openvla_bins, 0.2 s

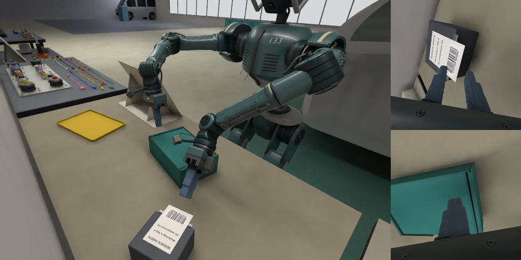R -148 -26 843, 11 94 33, -55 -22 80, 0. L -24 174 578, -35 89 -27, 28 38 88, 28. Base. Camera 554, 3 -86 -51

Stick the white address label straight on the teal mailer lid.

128 128 128 128 128 128 0 125 137 125 128 128 128 58 128 128 128
